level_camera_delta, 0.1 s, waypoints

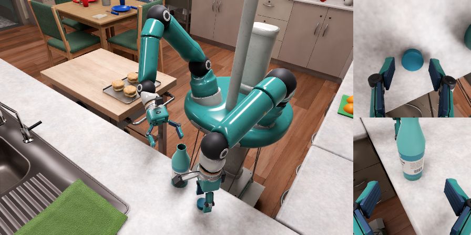R -10 630 662, 39 43 -82, -90 0 -43, 96. L 107 699 476, -3 100 -1, -25 0 97, 55. Camera 731, 2 62 79, 100 -3 0

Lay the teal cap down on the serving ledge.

R500500500499500500500 L507462503495500517500
